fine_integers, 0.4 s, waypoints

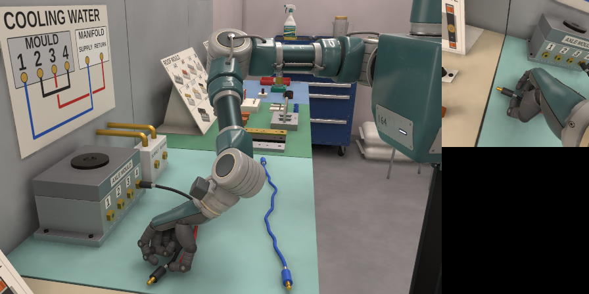R 559 111 4, 20 31 -93, 84 -55 0, 13, tips 18 27 106, 17 67 107, 6 43 74, -10 40 66, -21 39 59. Base. Camera 532 715 456, -12 -93 -34, -99 12 0
55881,11131,400,-25721,-13880,-4937,1309,1760,2720,10641,1736,6721,10729,628,4337,7396,-1007,4011,6575,-2108,3914,5926,0,0,0

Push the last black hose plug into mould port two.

55853,11141,-948,-25714,-13878,-4958,1314,1778,2644,10696,1698,6733,10710,625,4329,7410,-1015,4012,6562,-2142,3923,5904,57,-5,8
